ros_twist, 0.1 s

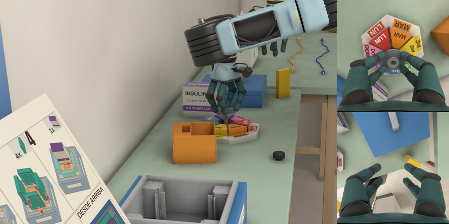R 552 -182 182, 4 0 -100, 26 -96 1, 46, tips 19 -31 131, 19 31 131, -19 31 131, -19 -31 131. L 468 139 78, 0 1 -100, 2 100 1, 28, tips 19 23 131, 19 -22 131, -19 -23 131, -19 24 131. Base. Camera -570 1263 545, 72 -63 -30, -67 -74 -4

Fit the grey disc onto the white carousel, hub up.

right_twist: {linear: {x: 0.000, y: 0.000, z: 0.000}, angular: {x: 0.00, y: 0.00, z: 0.00}}
right_gripper: {position: 0.047}
right_thumb: {thumb_x: 0.000, thumb_y: 0.000, thumb_z: 0.000}
right_index: {index_x: 0.000, index_y: 0.000, index_z: 0.000}
right_middle: {middle_x: 0.000, middle_y: 0.000, middle_z: 0.000}
right_ring: {ring_x: 0.000, ring_y: 0.000, ring_z: 0.000}
left_twist: {linear: {x: 0.001, y: -0.001, z: -0.038}, angular: {x: 0.00, y: 0.00, z: 0.00}}
left_gripper: {position: 0.013}
left_thumb: {thumb_x: 0.000, thumb_y: 0.000, thumb_z: 0.000}
left_index: {index_x: 0.000, index_y: 0.000, index_z: 0.000}
left_middle: {middle_x: 0.000, middle_y: 0.000, middle_z: 0.000}
left_ring: {ring_x: 0.000, ring_y: 0.000, ring_z: 0.000}
cmd_vel: {linear: {x: 0.000, y: 0.000}, angular: {z: 0.00}}
